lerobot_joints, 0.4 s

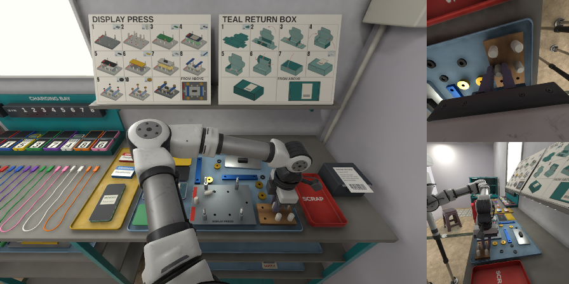R joints -30 103 94 123 81 80 -2, 583 -210 33, -1 1 -100, -100 1 1, 18. Torso joints 638. Base. Head 0 38. Camera 256 0 562, 79 0 -62, 0 -100 0
{"j1.pos": -29.6, "j2.pos": 103.2, "j3.pos": 94.3, "j4.pos": 123.0, "j5.pos": 80.7, "j6.pos": 79.9, "j7.pos": -1.6, "grip.pos": 16, "t1.pos": 638.1, "forward.pos": 0.0, "left.pos": 0.0, "turn_left.pos": 0.0, "pan.pos": 0.0, "tilt.pos": 38.1}

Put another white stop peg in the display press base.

{"j1.pos": -29.8, "j2.pos": 103.7, "j3.pos": 93.4, "j4.pos": 123.0, "j5.pos": 79.8, "j6.pos": 80.4, "j7.pos": -1.4, "grip.pos": 6, "t1.pos": 638.1, "forward.pos": -0.1, "left.pos": 0.1, "turn_left.pos": 0.0, "pan.pos": 0.1, "tilt.pos": 38.0}
